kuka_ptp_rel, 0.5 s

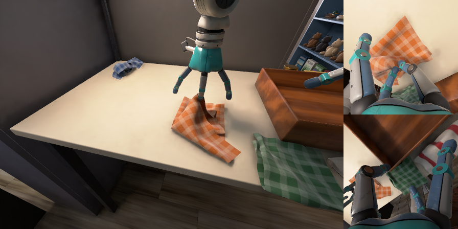R joints 81 69 -86 127 73 -71 -102, 416 -247 164, 26 0 -97, -97 0 -26, 60, tips 0 -36 123, 92 0 112, 0 37 123, -96 0 109. L joints 94 15 -106 63 -71 62 61, 506 21 75, 0 -1 -100, 100 2 0, 0, tips 0 1 124, 76 0 122, 0 -12 125, -75 0 122. Torso joints 528. Base. Head 14 40. Camera 159 21 281, 74 19 -65, 25 -97 0

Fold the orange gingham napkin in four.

R: GRIP(60.0)
L: PTP_REL {A1 -0.04, A2 -0.10, A3 0.06, A4 -0.33, A5 0.08, A6 0.13, A7 -0.23}
